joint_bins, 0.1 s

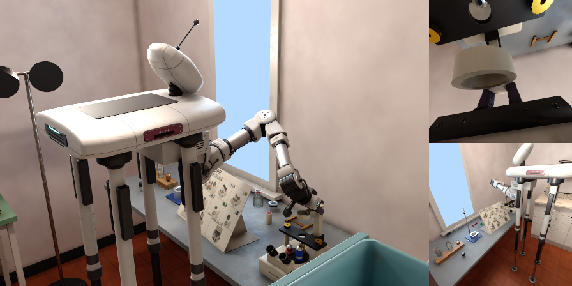R joints 1 110 102 129 116 98 50, 569 -332 229, 72 1 -70, 0 100 1, 24. Torso joints 673. Base. Camera -634 -1249 1026, 58 75 -33, 78 -62 -3

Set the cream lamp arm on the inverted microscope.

128 128 129 129 129 128 127 30 128 128 128 128
